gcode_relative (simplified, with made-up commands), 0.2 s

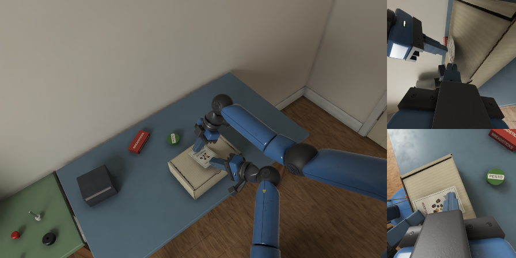R 692 6 109, 5 51 -86, 100 -10 0, 0. L 603 -13 109, 85 40 -35, -37 -4 -93, 0. Base. Camera 165 273 1000, 55 -27 -79, -53 -84 -8

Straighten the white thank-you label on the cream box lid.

T1 G91 G1 X-0.1 Y0.4 Z-11.0
T2 G91 G1 X0.0 Y-0.3 Z0.2 A-0.5 B0.2 C0.0 S14.3
